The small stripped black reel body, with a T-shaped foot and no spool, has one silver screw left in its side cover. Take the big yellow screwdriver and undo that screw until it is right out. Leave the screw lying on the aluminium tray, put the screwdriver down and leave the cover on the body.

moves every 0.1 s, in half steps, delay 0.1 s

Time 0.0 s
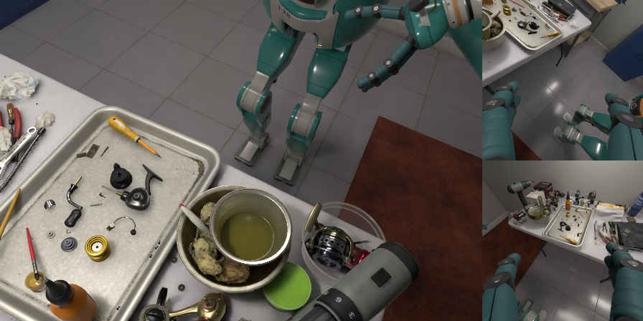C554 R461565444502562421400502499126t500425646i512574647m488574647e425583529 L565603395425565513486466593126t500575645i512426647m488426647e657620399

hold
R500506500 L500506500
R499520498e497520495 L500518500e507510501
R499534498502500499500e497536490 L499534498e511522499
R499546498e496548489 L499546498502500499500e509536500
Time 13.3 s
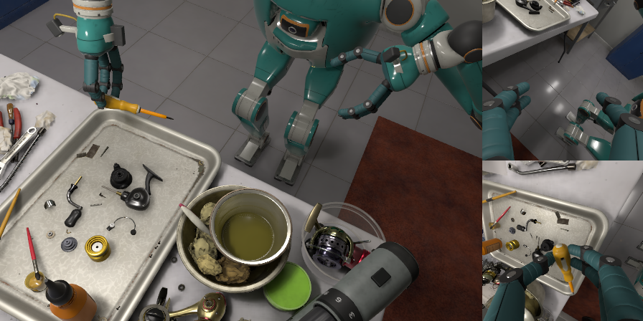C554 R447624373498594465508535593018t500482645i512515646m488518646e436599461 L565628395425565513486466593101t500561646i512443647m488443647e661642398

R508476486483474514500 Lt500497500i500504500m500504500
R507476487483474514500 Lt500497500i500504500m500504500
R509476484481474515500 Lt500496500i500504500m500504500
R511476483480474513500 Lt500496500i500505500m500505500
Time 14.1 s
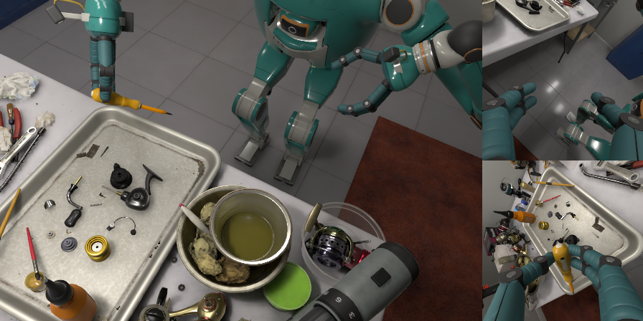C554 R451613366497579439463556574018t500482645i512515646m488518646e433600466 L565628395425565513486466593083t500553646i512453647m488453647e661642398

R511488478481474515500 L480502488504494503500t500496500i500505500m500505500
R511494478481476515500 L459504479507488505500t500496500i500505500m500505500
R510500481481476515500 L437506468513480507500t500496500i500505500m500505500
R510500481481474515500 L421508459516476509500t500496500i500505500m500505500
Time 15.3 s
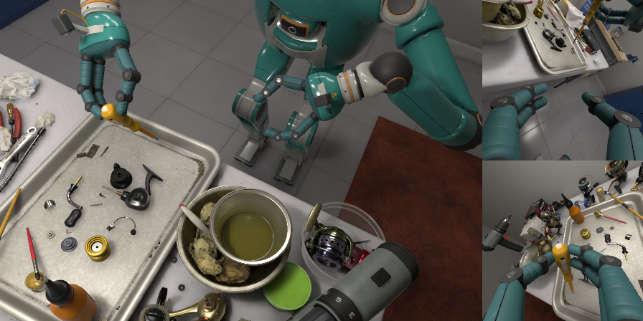C554 R458608350519550416416553512018t500482645i512515646m488518646e432609466 L522632373414551495459438567051t500538646i512470647m488470647e634644383

R511498474480474513500 L412510457517472511500t500495500i500505500m500505500
R512498473481474515500 L411508455517472511500t500494500i500505500m500505500
R512500473481474515500 L410508456517472511500t500494500i500505500m500505500
R512500473481476515500 L411508458517472511500t500494500i500505500m500505500
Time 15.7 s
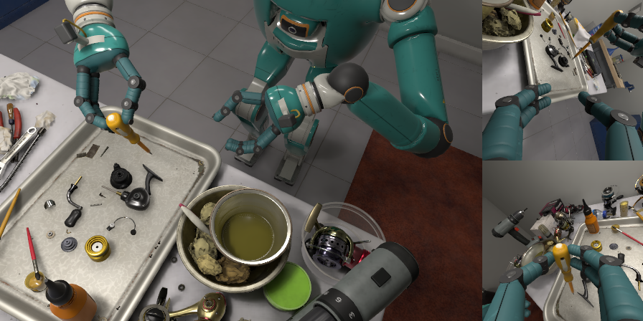C554 R461607345531541414411543488018t500482645i512515646m488518646e434613463 L503634363412545483453427549039t500532646i512475647m488475647e616648380

R512506473481476515500 L412508457516472512500t500494500i500505500m500505500
R512510473481474515500 L412508457516474512500t500494500i500505500m500505500
R511514471483474514500 L411510458517474511500t500494500i500506500m500506500
R511514471483476514500 L413508459517472511500t500494500i500506500m500506500
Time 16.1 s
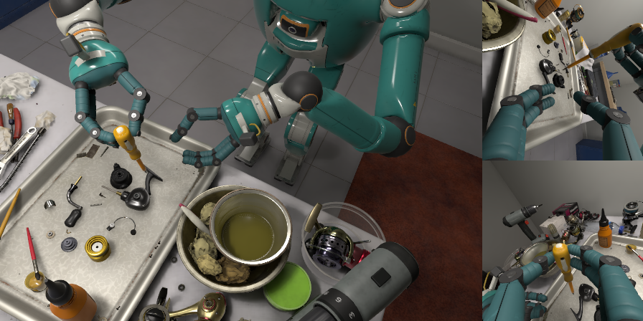C554 R464608339544533416411530465018t500482645i512515646m488518646e439618457 L483636354413541472451418530026t500524646i512481647m488481647e596651382

R512510475484480513500 L429506466514476508500t500494500i500506500m500506500
R509506484488484511500 L447506474508484507500t500494500i500506500m500506500
R505502493 L472502486505490504500t500494500i500506500m500506500
R501500497 L491502496t500494500i500506500m500506500
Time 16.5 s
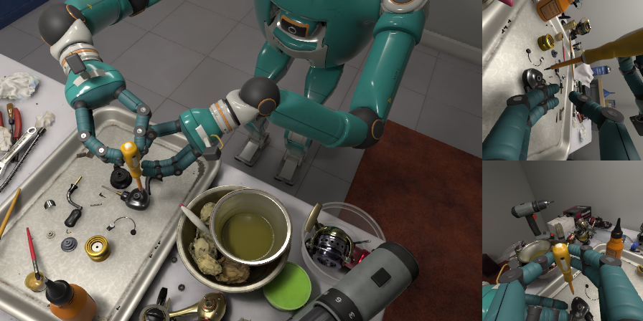C554 R467610333554528421416517449018t500482645i512515646m488518646e445620449 L468637346416539462453413513012t500517646i512488647m488488647e580649386

R500500500500500500500 Lt500494500i500506500m500506500
Lt500494500
Lt500494500
L498500501t500495498i500505498m500505498
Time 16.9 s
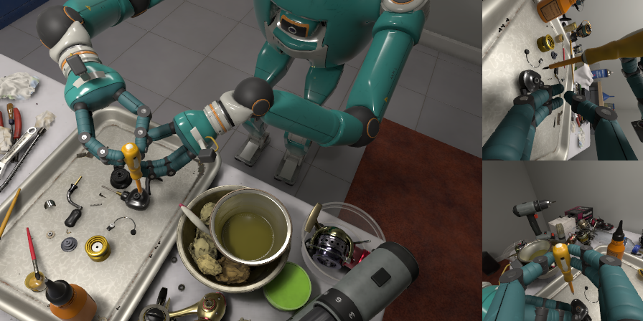C554 R467610333554528421416516448018t500482645i512515646m488518646e446620449 L467637345417539461453412512000t500510646i512495647m488495647e579649386

R500504500500496500500 L493508499t500488494i500510495m500510495
R497508499498494501500 L484516495t500485492i500512494m500512494
R497510499497492499500 L480522493500502500500
R496514500499490498500 L478522494t500493497i500505498m500505498
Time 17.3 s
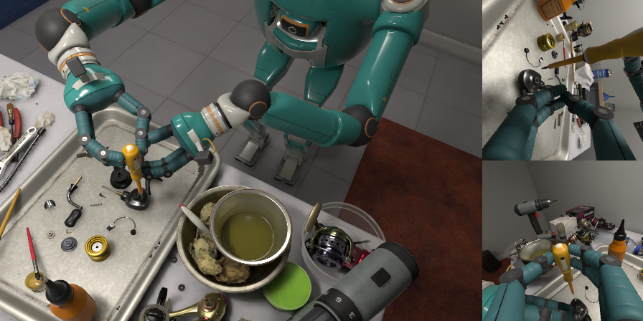C554 R467611333556528422417516446018t500482645i512515646m488518646e446620448 L465639345417539461453412512000t500504644i512498646m488498646e577649387

R496516500499488498500 L481520494t500500499i500501500m500501500
R496514502496488497500 L486516496t500501500i500499500m500499500
R496512502496490497500 L491514496
R498510501 L492512498
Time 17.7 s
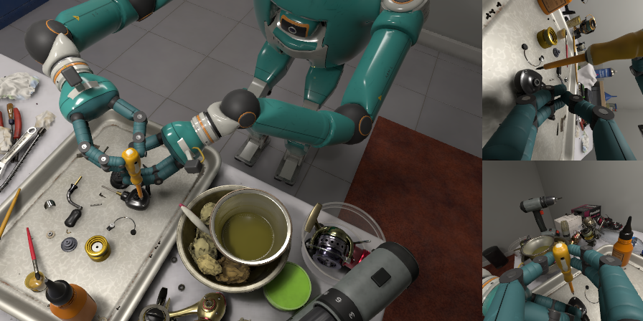C554 R466614333563525427423516439018t500482645i512515646m488518646e449620445 L461643343416539462453412512000t500506645i512498646m488498646e575649388

R500504500500496500500 L495508498i500501500m500501500
L497504499t500498500i500502500m500502500
hold
Lt500498499
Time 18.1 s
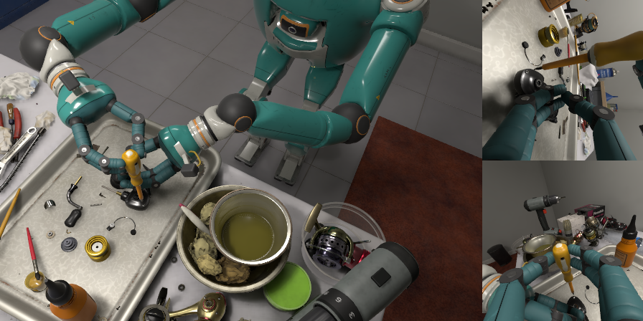C554 R466615333566524429425516436018t500482645i512515646m488518646e451619444 L460645343416539462453412512000t500506645i512497646m488497646e574649388

Lt500499499i500501499m500501499
hold
Lt500498499
R500500500 L500502500
L499504503
L496508505
L497510504
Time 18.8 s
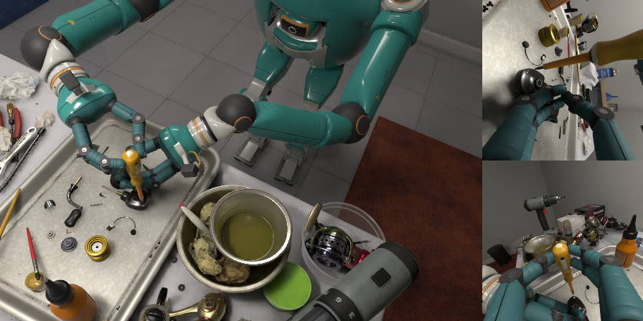C554 R466615333566525429425516436018t500482645i512515646m488518646e451619444 L459646343416539461453412512000t500506645i512497646m488497646e574649389

L498510501
L500506500
L500504500
hold
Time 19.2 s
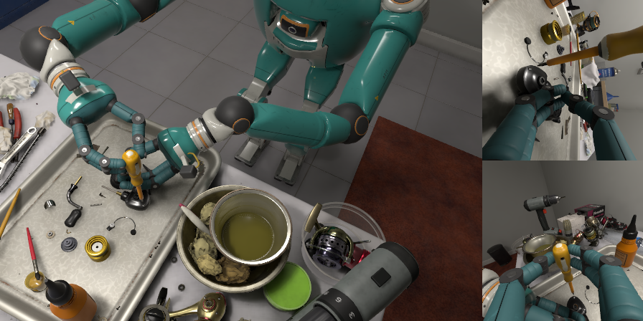C554 R466615333566525429425516436018t500482645i512515646m488518646e451619444 L459648344416539461453412512000t500506645i512497646m488497646e574650389

L500502500
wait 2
L500504500
L500506500i500501500
L500506500
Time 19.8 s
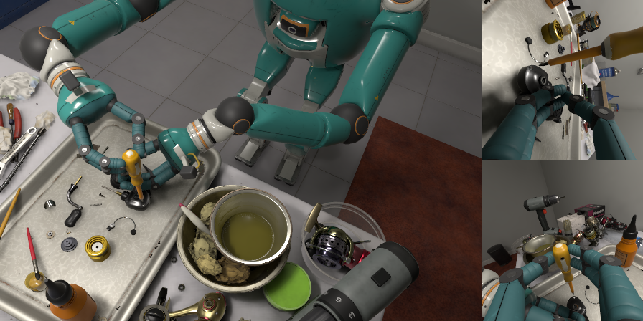C554 R466615333566525429425516436018t500482645i512515646m488518646e451619444 L459648344416539461454412512000t500506645i512498646m488497646e574650389

hold
hold
L500508500
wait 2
L499508498m500501500
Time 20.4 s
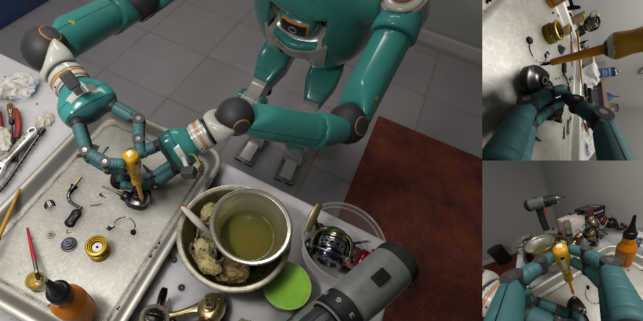C554 R466615334566525429425516436018t500482645i512515646m488518646e451619444 L459648344416539461454412512000t500506645i512499646m488498646e574651389

R499502498500502500500
R497504499500514500500
R496506502500528500500 Lt500498499
R500504504500532500500
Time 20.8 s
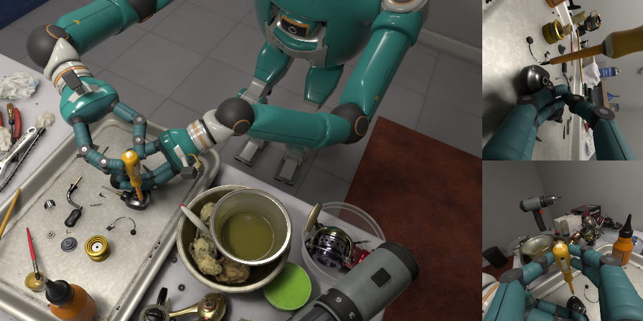C554 R465616333560525424420516442018t500482645i512515646m488518646e449621446 L459648344416539461453412512000t500506645i512499646m488498646e574651389

R504502503500532500500 Lt500498499
R504502503500532500500
R502502504500532500500
R503500501500530500500 Lt500498499i500498500
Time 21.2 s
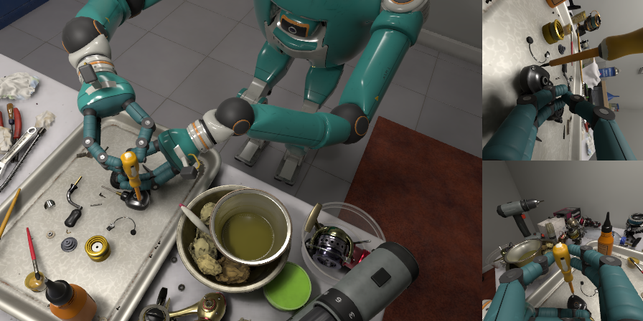C554 R466616334539525412408516463018t500482645i512515646m488518646e441625456 L459649344416539461453412512000t500507645i512499646m488498646e574651389

R504500500499530498500
R505500502501532497500
R503500501502532499500
R500500500500524500500
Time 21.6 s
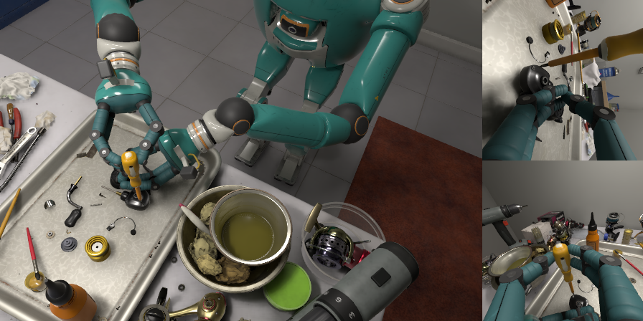C554 R466616334518525405402516486018t500482645i512515646m488518646e437622459 L459648344416539461453412512000t500507645i512499645m488498646e574651389

R499502498500516500500e506508494
R497502499500510500500
hold
hold
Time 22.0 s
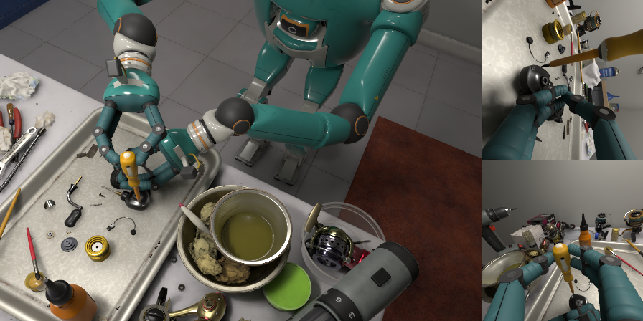C554 R466616334507525403401516496018t500482645i512515646m488518646e438624458 L459648344416539461453412512000t500507645i512499645m488498646e574651389

hold
R506502499500512500500 Lt500499499
R509502500500526500500
R506500499500532500500i500487495m500483493
R504500498500534500500t500516494i500488495m500484494
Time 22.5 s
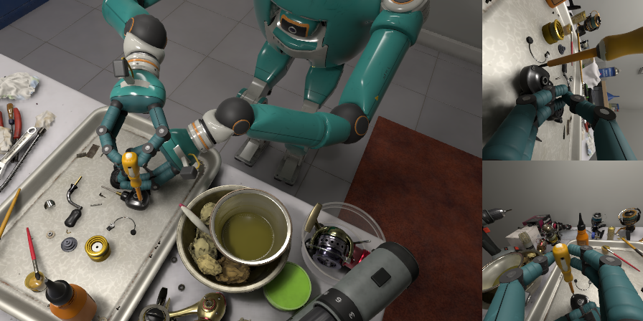C554 R467617334498525403401516506018t500482645i512515646m488518646e441627456 L459649344416539461453412512000t500507645i512499645m488498646e574651389

R504500498500534500500e529504470
R508500498500532500500t500518493i500486495m500483493e515464473 Li500497501
R506500499500532500500t500516494i500488496m500485494e504416477
R500500500500532500500t500517493i500488495m500484493e511406474
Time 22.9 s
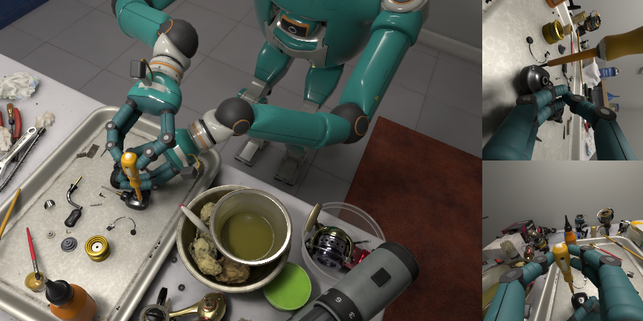C554 R467617334475525406406516530018t500481645i512514646m488517646e446626450 L459649344416539461453412512000t500507644i512500645m488498646e574651389

R497500499500534500500t500520492i500486494m500482493e527430469
R502502499502532499500t500522491i500484493m500480492e536454466
R502500499500524500500t500523489i500483492m500479491
R502502499500516500500t500521491i500485493m500481492e523486483
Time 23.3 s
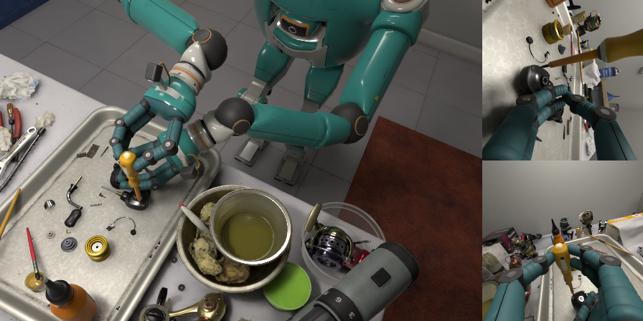C554 R467616334453524415416516552018t500482645i512514646m488517646e451610444 L459649344416539461454412512000t500507644i512499645m488498646e574651389

Rt500516494i500489495m500485494
Ri500489496e502486499
R500504500
hold
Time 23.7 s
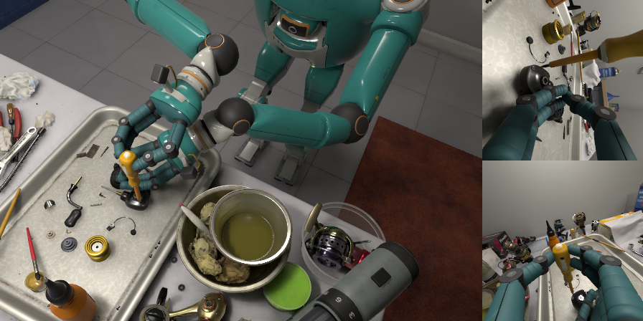C554 R467617334447524419420516557018t500481645i512514646m488517646e454607441 L459649344416539461454412512000t500507644i512499645m488498646e574651389

hold
hold
R502504499
R504508500e502490499
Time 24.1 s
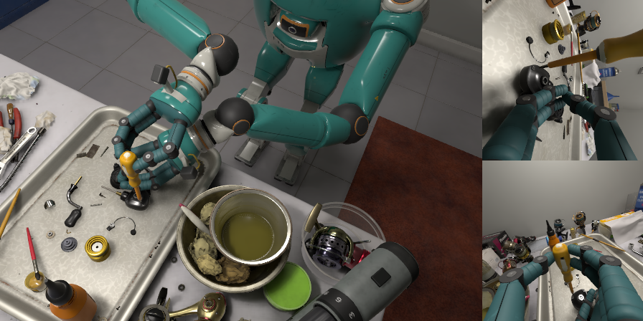C554 R467617334447524419420516557018t500481645i512515646m488517646e454607441 L459649344416539461453412512000t500507644i512499645m488498646e574651389

R504510500e504484498
R502506499e504484498
R499508498e502488499
Re502490499
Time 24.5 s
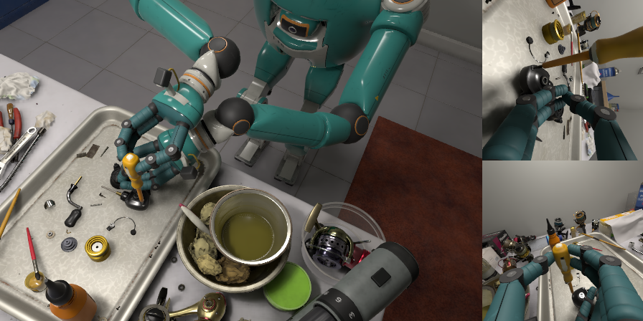C554 R468618334447524419420516557018t500481645i512515646m488517646e454604441 L459648344416539461453412512000t500507644i512499645m488498646e574651389

R500506500
Rt500519492i500486494m500483493e502490499
Rt500521491i500485494m500481493
R499506498t500523489i500483492m500480491
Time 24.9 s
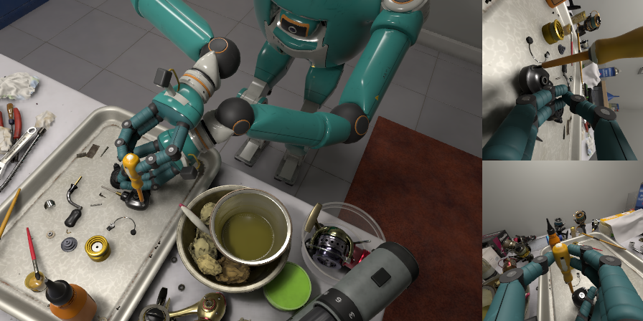C554 R468618334447524419420516557018t500481645i512514646m488517646e454602441 L459648344416539461453412512000t500507644i512499645m488499646e574651389

hold
Ri500483493
R497506499502498499500
R496506500502484499500
R494506501502470499500
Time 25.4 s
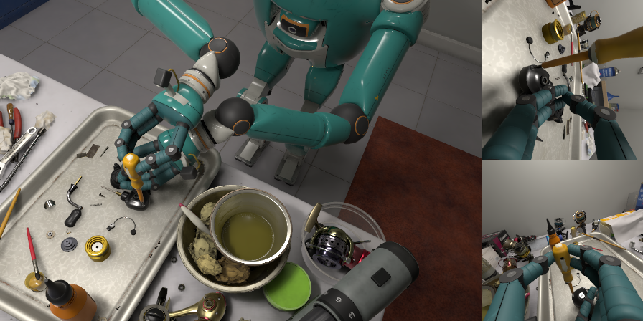C554 R468618334447524418419516557017t500482645i512514646m488517646e454602441 L459648344416539461454412512000t500507644i512499645m488499646e574651389

R491506500502462499500
R493506499500460500500 L500508500
R493504499500460500500
R493504499501460502500e464492543
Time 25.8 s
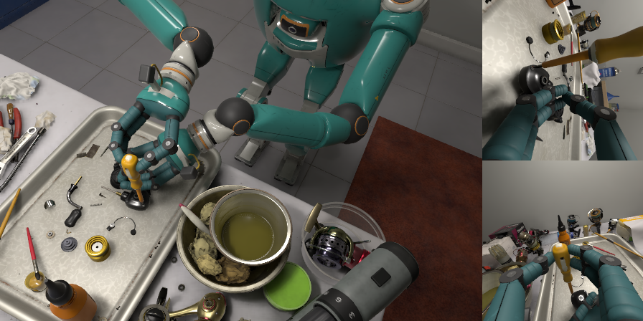C554 R467618334469524408408516535017t500482645i512514646m488517646e444602450 L459648344416539461454412512000t500507644i512499645m488499646e574651389

R493506499503460501500
R493506499502460499500
R493506499500460500500
R495506498500460500500
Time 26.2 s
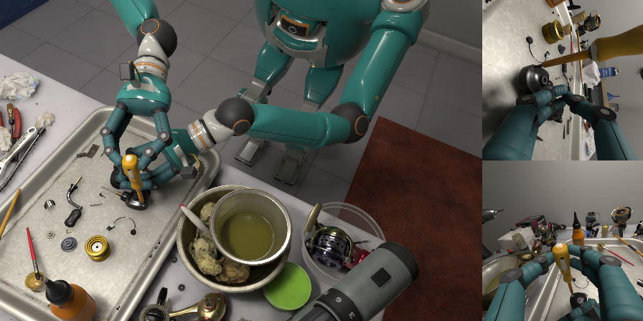C554 R467618334497525403402516507017t500482645i512514646m488517646e438600458 L459648344416539461454412512000t500507644i512499645m488499646e574651389

R495508498502462499500
R494508497502464499500
R491506496500466500500e535428481
R491504496500464500500
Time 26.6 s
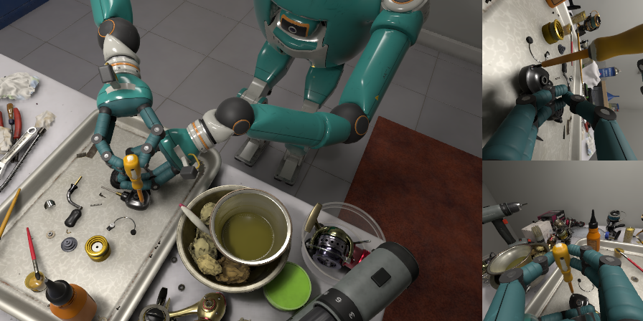C554 R467618334525525406404516479017t500481645i512514646m488517646e439589460 L459648344416539461453412512000t500507644i512499645m488499646e574651389

R492504498500460500500
R495504498501460502500
R496504497501462502500
R497504495500464500500
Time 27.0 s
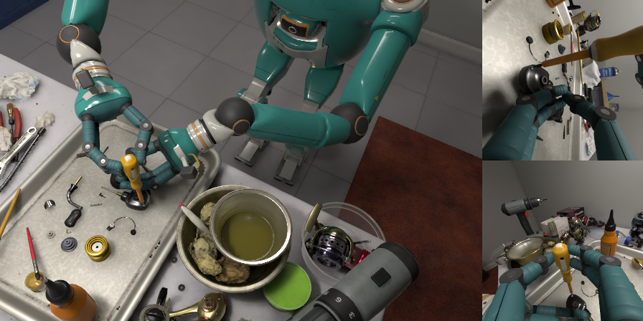C554 R466618334550524417413516453017t500482645i512514646m488517646e446584453 L459649344416539461453412512000t500507644i512499645m488499646e574651389

R498504496500470500500
R500504500503484501500
hold
hold
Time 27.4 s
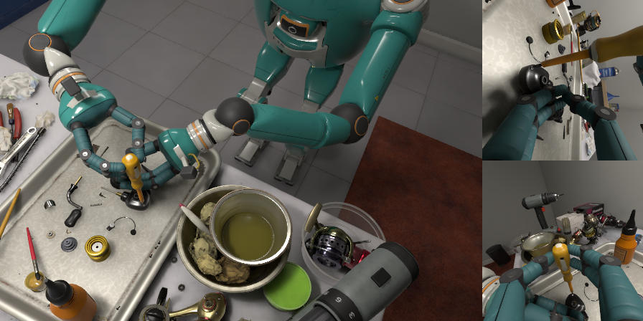C554 R465618334566525429425516436017t500482645i512514646m488517646e452592444 L459649344416539461453412512000t500507644i512499645m488499646e574651389

hold
R501498497
R502492499500502500500 Li500498501
R502490499500514500500t500521491i500485494m500482493
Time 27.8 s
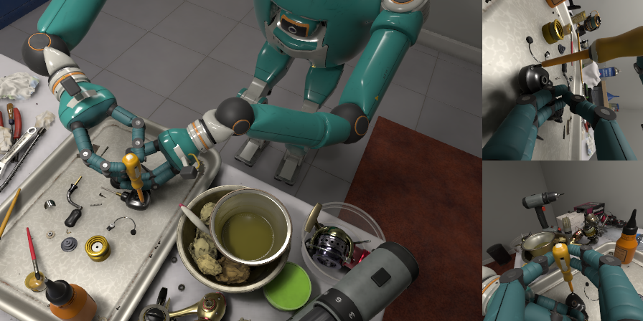C554 R466618334566525429425516436017t500482645i512514646m488517646e453592444 L459649344416539461454412512000t500507644i512499645m488499646e574651389

R501492502498528501500t500516494i500489496m500486495
R502496504498536501500t500517493i500488495m500485494
R504500503500538500500m500485494
R505502502500536500500t500516494i500489496m500486495
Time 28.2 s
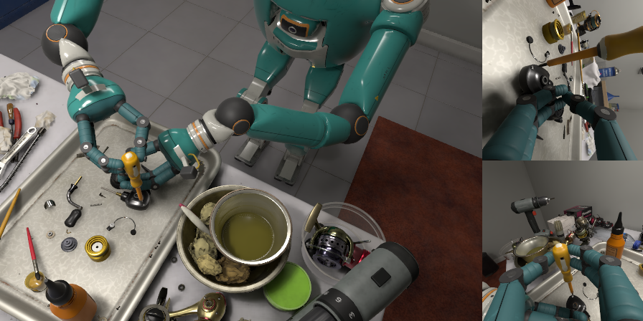C554 R466617334552524418414516451018t500481645i512514646m488517646e447583452 L459649344416539461454412512000t500508645i512499645m488499646e574651389

R504502503500536500500
R504502503502534499500
R505504502503530501500
R504504500501528502500
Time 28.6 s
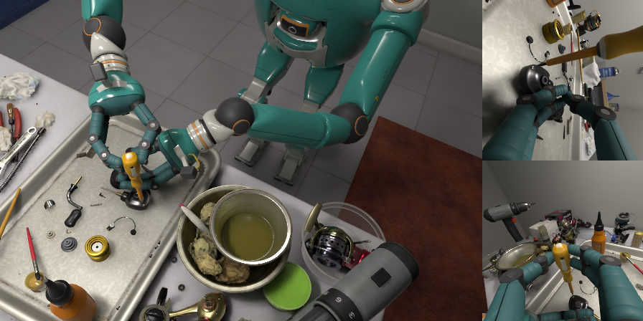C554 R466617334528524407404516475018t500481645i512514646m488517646e440585460 L459649344416539461454412512000t500508645i512499645m488499646e574651389

R500500500500532500500t500517493i500488495m500485494e484568500
R500498500500536500500t500518492i500487495m500484494
R504496498498538501500t500517494i500489496m500486495
R504500498498538501500t500517493i500488495m500485494
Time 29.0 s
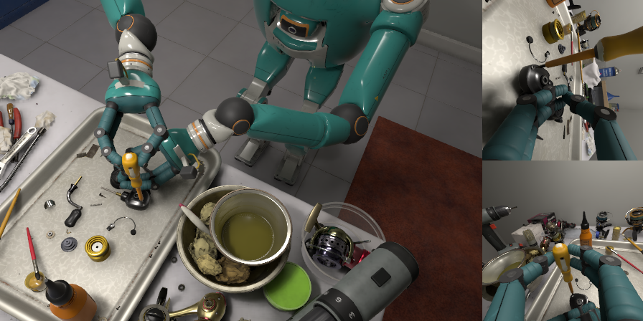C554 R467617334505526403401516499018t500481645i512514646m488517646e437599460 L459649344416539461453412512000t500508645i512499645m488499646e574651389

R506500499497538499500
R506500499499536498500t500518492i500487495m500484494e532494462
R506500499500536500500t500517493i500488495m500485494
R506498499501538502500t500520491i500486494m500483493
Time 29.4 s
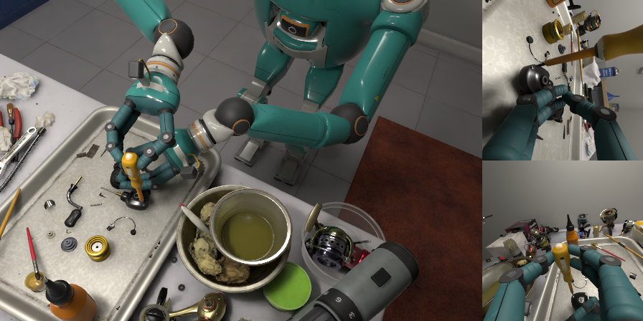C554 R467617334478525406405516526018t500481645i512514646m488517646e441602453 L459649344416539461453412512000t500508645i512499645m488499646e574651389

R505504497501538502500t500522490i500484493m500481492
R505502497500534500500t500524489i500483493m500480492
R504504498500526500500t500523490
R502504499500518500500t500517493i500488495m500485494
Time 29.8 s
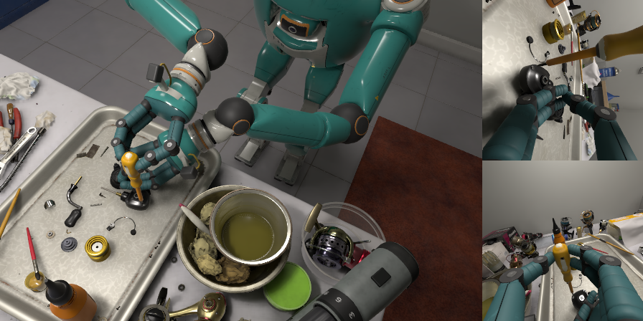C554 R468617334453525415416516551017t500482645i512514646m488517646e451602444 L459649344416539461453412512000t500508645i512500645m488499646e574651390

R502506499t500516494m500486495
R502506499
R500508500
R499508498
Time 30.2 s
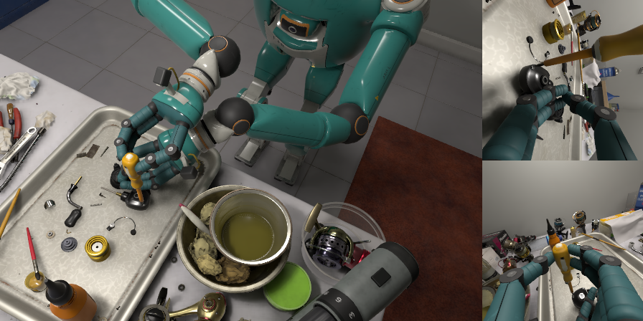C554 R468618334447525419420516558018t500481645i512514646m488517646e454602441 L459649344416539461453412512000t500508645i512500645m488499646e574651390

R499506498
Rt500517493m500485494
R500506500t500520491i500486494m500483493
Rt500522490i500484493m500481492
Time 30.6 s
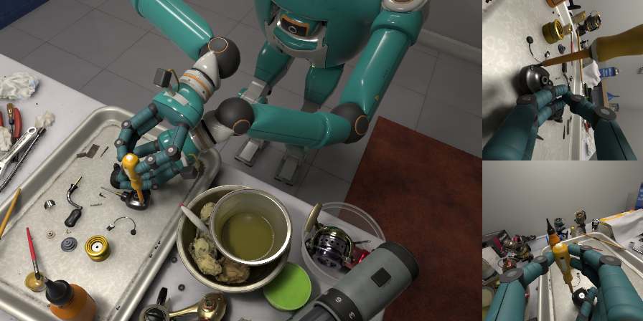C554 R468618334447524419420516558018t500481645i512514646m488517646e454603441 L459649344416539461453412512000t500508645i512499645m488499646e574651390

R499504498t500524489i500483493m500480492
R499498498
R500494500
Rt500520491i500486494m500483493
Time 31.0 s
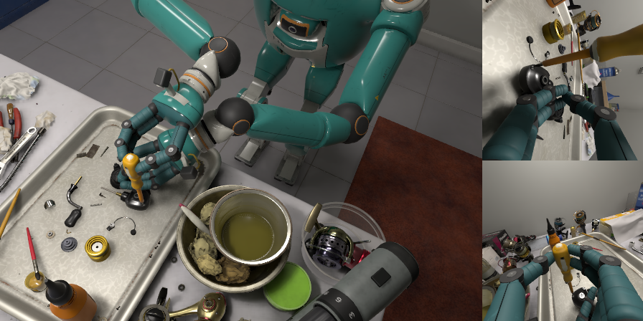C554 R468618334447525419420516558017t500482645i512514646m488517646e454603441 L459649344416539461453412512000t500508645i512500645m488499646e574651390

R501498502t500516494i500489496m500486495
R501504502
R500506500
R499508498
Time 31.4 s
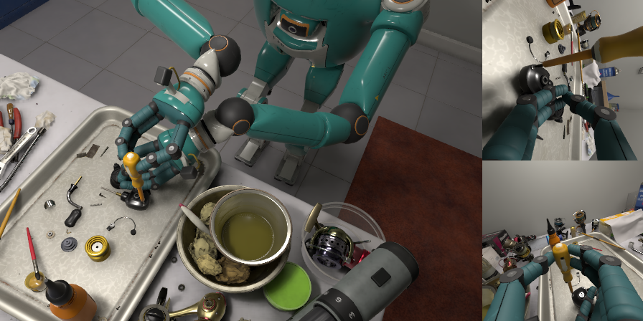C554 R468618335447525419420516557018t500481645i512515646m488517646e454602441 L459649344416539461453412512000t500508645i512500645m488499646e574651390

R499506498
hold
Rt500519492i500487495m500484494
Rt500521491i500485494m500483493
Rt500523489i500483493m500481492
R498506501500496500500t500524489
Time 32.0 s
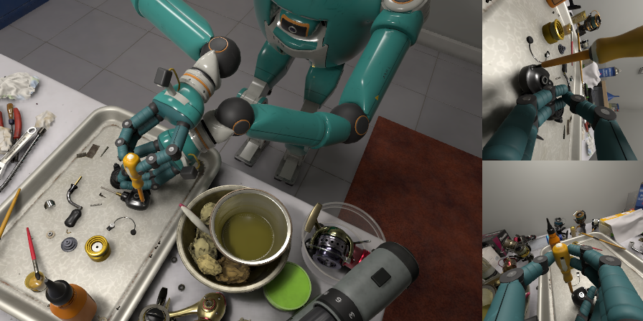C554 R468618334447524419420516557018t500481645i512514646m488517646e454603441 L459649344416539461453412512000t500508645i512499645m488499646e574651390

R496506500500482500500
R493506499502468499500m500480492
R491506500502462499500
R491506500500460500500
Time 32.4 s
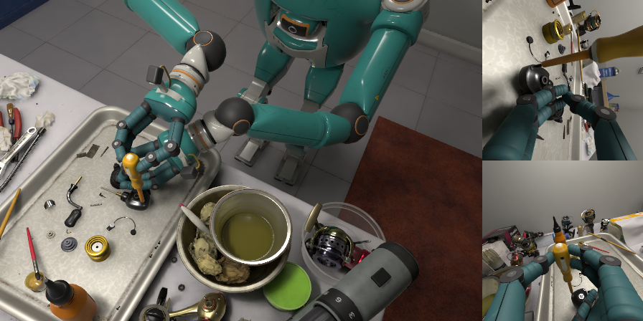C554 R468618334461524411412516544017t500482645i512514646m488517646e449603446 L459649344416539461453412512000t500508645i512499645m488499646e574651390

R493506499500458500500e457494546
R493506499502460499500
R493506499502460499500
R492506498502460499500
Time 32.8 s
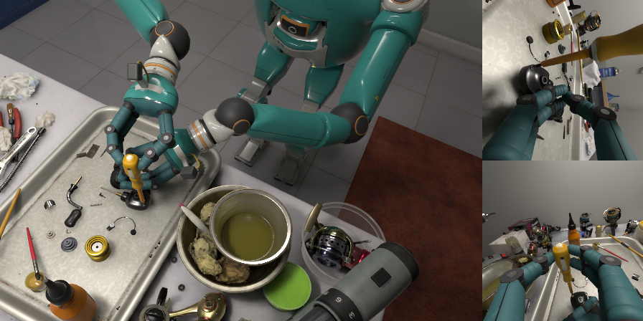C554 R467618334488524404403516516017t500482645i512514646m488517646e440602455 L459649344416539461453412512000t500508645i512499645m488499646e574651389

R490506499502460499500
R493508499500460500500
R495508498500464500500
R494508497500468500500
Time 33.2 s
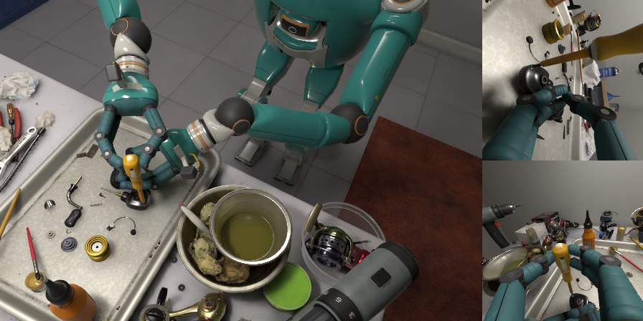C554 R467618334516524404402516487017t500482645i512514646m488517646e436597461 L459649344416539461453412512000t500508645i512499645m488499646e574651389

R491506496500468500500
R489506497500464500500e544440471
R492504498503462501500e538476465
R495504498503460501500
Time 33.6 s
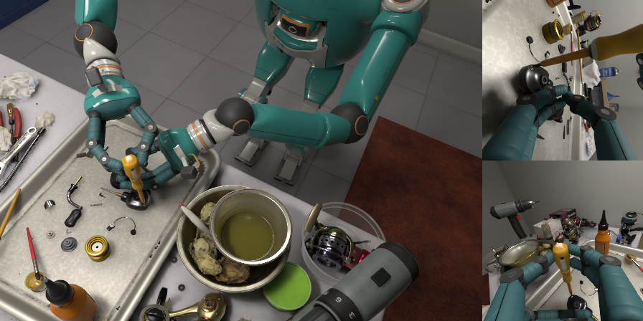C554 R466618334540523411409516463017t500482645i512514646m488517646e443583457 L459649344416539461454412512000t500508645i512499645m488499646e574651390

R495504496500462500500
R495504496500464500500
R499504498501470502500
R500504500501484502500
